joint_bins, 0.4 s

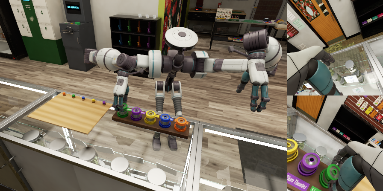R joints -6 104 63 122 75 -83 63, 661 -406 91, 2 -1 -100, 94 -34 2, 44, tips 21 23 153, 34 89 154, 9 86 154. L joints 146 39 -73 87 76 -95 45, 832 172 265, 0 0 -100, -100 0 0, 119, tips 21 14 152, 30 -130 154, 6 -130 154. Torso joints 281. Base. Camera 1462 -301 678, -84 2 -54, 1 100 2

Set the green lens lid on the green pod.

127 127 127 129 127 129 129 63 128 128 128 128 128 128 128 128 128 128 128 128 128 128 128 128 255 128 128 128 128 128 128 128 128 128 128 128 128 128
